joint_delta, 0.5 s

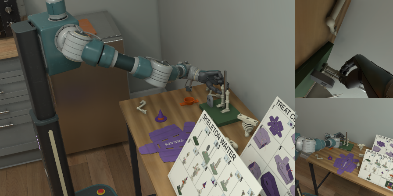R joints 61 23 -91 61 -7 -98 31, 650 -307 918, -13 -98 -17, 99 -14 1, 6, tips 15 34 124, 23 54 126, 7 55 125, -10 43 56, -22 42 51. Torso joints 757. Base. Camera -353 -1643 1903, 36 78 -51, 88 -47 -8

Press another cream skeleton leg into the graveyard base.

R494494500486498508506494t504527489i497485494m499490495r500500500l500500500 B500500500
